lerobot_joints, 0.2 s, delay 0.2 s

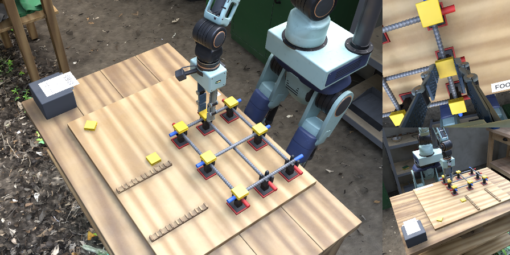R joints 9 26 14 119 -10 37 13, 448 24 951, 0 0 -100, -1 -100 0, 33. Torso joints 405. Base. Camera 1027 765 1893, -39 -55 -73, -82 57 0
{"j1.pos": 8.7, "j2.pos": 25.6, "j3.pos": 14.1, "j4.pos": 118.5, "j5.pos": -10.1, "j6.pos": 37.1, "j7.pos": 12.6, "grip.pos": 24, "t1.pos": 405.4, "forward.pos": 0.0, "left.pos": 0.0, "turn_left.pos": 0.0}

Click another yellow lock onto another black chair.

{"j1.pos": 8.8, "j2.pos": 25.7, "j3.pos": 14.1, "j4.pos": 118.5, "j5.pos": -10.0, "j6.pos": 37.1, "j7.pos": 12.4, "grip.pos": 17, "t1.pos": 406.1, "forward.pos": 0.0, "left.pos": 0.0, "turn_left.pos": 0.0}
